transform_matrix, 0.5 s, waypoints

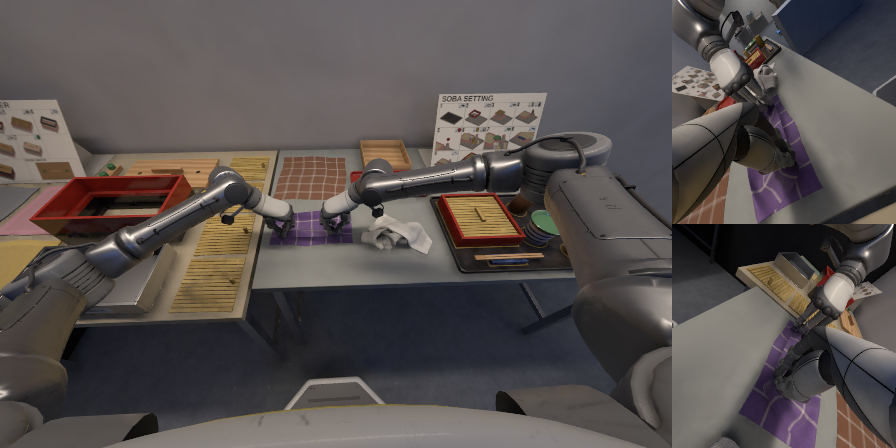R 600 -27 862, 5 0 -100, 0 100 0, 0, tips 18 48 132, 24 63 135, 6 62 135, -11 56 131. L 598 142 859, 5 0 -100, 0 100 0, 0, tips 17 -44 135, 24 -53 135, 6 -52 136, -11 -51 132. Base. Head -3 50. Camera 133 -3 1451, 64 -3 -77, -5 -100 0
right matrix: -0.999 0.004 0.053 0.600 0.004 1.000 -0.005 -0.027 -0.053 -0.004 -0.999 0.862; gripper: 0.000; thumb: 0.018 0.048 0.132; index: 0.024 0.063 0.135; middle: 0.006 0.062 0.135; ring: -0.011 0.056 0.131
left matrix: -0.999 -0.003 0.053 0.598 -0.003 1.000 0.004 0.142 -0.053 0.004 -0.999 0.859; gripper: 0.000; thumb: 0.017 -0.044 0.135; index: 0.024 -0.053 0.135; middle: 0.006 -0.052 0.136; ring: -0.011 -0.051 0.132
base: 0.000 0.000 0.000
head: -0.051 0.873

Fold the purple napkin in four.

right matrix: -0.999 0.014 0.050 0.590 0.014 1.000 -0.001 -0.027 -0.050 0.000 -0.999 0.843; gripper: 0.001; thumb: 0.020 0.067 0.123; index: 0.022 0.047 0.129; middle: 0.006 0.053 0.131; ring: -0.011 0.057 0.131
left matrix: -0.999 -0.003 0.050 0.589 -0.003 1.000 0.000 0.142 -0.050 -0.001 -0.999 0.842; thumb: 0.020 -0.068 0.125; index: 0.021 -0.041 0.131; middle: 0.006 -0.045 0.132; ring: -0.011 -0.052 0.132
base: 0.000 0.001 0.000
head: -0.050 0.873
